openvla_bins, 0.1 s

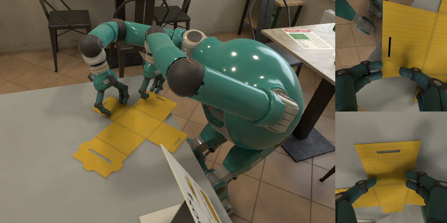R -187 -15 947, 24 82 52, 54 -56 63, 60, tips 0 -39 138, 12 37 139, -12 38 139. L -67 -64 1009, -12 79 60, -51 47 -72, 31, tips 0 24 130, 12 -24 132, -12 -24 132. Base. Camera 639, 8 -75 -66

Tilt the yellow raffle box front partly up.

128 128 128 128 128 128 129 128 128 128 128 128 128 128 128 128 126 124 119 128 128 128 32 128 128 128 128 128 128 128 128 128 128 128 128
